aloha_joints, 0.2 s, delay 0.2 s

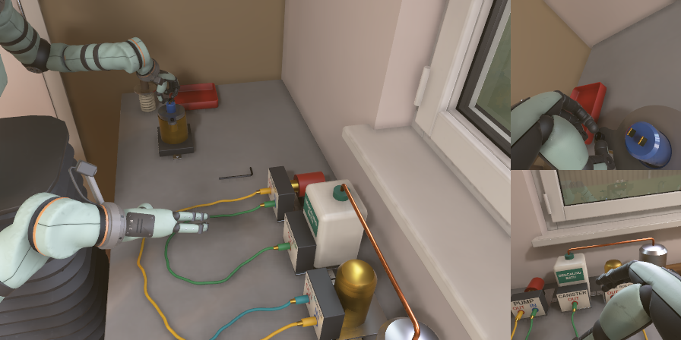R joints -13 39 1 138 50 -59 87, 382 -240 245, 36 70 -62, 89 -45 2, 81, tips 13 -10 103, 18 89 104, 3 90 105. L joints 2 42 -13 118 40 -109 108, 388 376 111, 0 -1 -100, -67 -74 1, 5, tips 14 -27 90, 15 -52 91, 5 -36 62. Torso joints 310. Base. Camera 404 -759 751, 16 76 -63, 98 -21 1
[0.035, 0.725, -0.235, 2.052, 0.705, -1.910, 1.890, 0.06, 0.014, -0.027, 0.090, 0.015, -0.052, 0.091, 0.005, -0.036, 0.062, -0.234, 0.674, 0.017, 2.404, 0.872, -1.033, 1.525, 1.00, 0.013, -0.010, 0.103, 0.018, 0.089, 0.104, 0.003, 0.090, 0.105, 0.310, 0.000, 0.000, 0.000]

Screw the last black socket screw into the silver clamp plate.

[0.082, 0.560, -0.188, 2.006, 0.688, -2.181, 2.083, 0.00, 0.014, -0.032, 0.090, 0.015, -0.048, 0.092, 0.005, -0.036, 0.062, -0.234, 0.674, 0.017, 2.404, 0.872, -1.031, 1.524, 1.00, 0.013, -0.010, 0.103, 0.018, 0.089, 0.104, 0.003, 0.090, 0.105, 0.310, 0.000, 0.000, 0.000]
